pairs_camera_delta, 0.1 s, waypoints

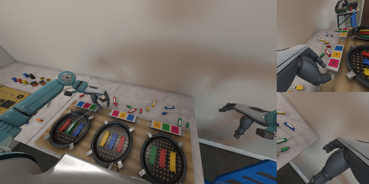R 400 131 407, 0 67 74, 10 -74 67, 96, tips 15 -12 123, 21 106 124, 4 106 125. L -197 81 532, 22 90 38, -88 35 -31, 11, tips 15 -28 125, 15 -65 125, 6 -43 74. Base. Head 16 48. Camera 523, 0 -67 -74

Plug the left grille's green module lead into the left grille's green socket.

R: position x=+0 y=-1 z=+0 rotation rx=+0.6 ry=-0.1 rz=-0.2 thumb thumb_x=+0 thumb_y=+0 thumb_z=+0 index index_x=+0 index_y=+0 index_z=+0 middle middle_x=+0 middle_y=+0 middle_z=+0 | L: position x=+47 y=-19 z=+21 rotation rx=-5.7 ry=-4.6 rz=-11.1 grip=+1 thumb thumb_x=+0 thumb_y=+0 thumb_z=+0 index index_x=+1 index_y=+0 index_z=+0 middle middle_x=+0 middle_y=+0 middle_z=+0 | base forward=+0 left=+0 turn_left=+0.0 | head pan=-0.2 tilt=+0.0
